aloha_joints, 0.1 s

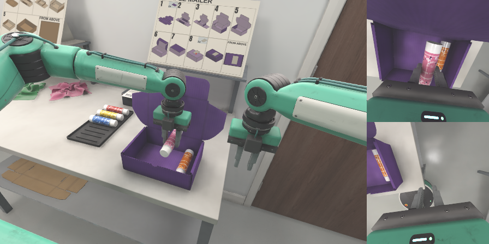R joints 129 53 -120 116 111 -83 56, 501 -272 164, 0 -1 -100, -1 -100 1, 24. L joints 107 11 -103 88 107 -81 72, 575 -42 112, 0 -1 -100, -3 -100 1, 33. Torso joints 479. Base. Camera 108 -194 521, 81 20 -55, 28 -96 7
[1.875, 0.193, -1.803, 1.540, 1.874, -1.407, 1.260, 0.30, 2.260, 0.931, -2.100, 2.026, 1.937, -1.455, 0.978, 0.21, 0.479, 0.000, 0.000, 0.000]

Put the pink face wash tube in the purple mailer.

[1.833, 0.191, -1.823, 1.550, 1.833, -1.373, 1.272, 0.21, 2.259, 0.930, -2.100, 2.026, 1.937, -1.455, 0.978, 0.21, 0.479, 0.000, 0.000, 0.000]
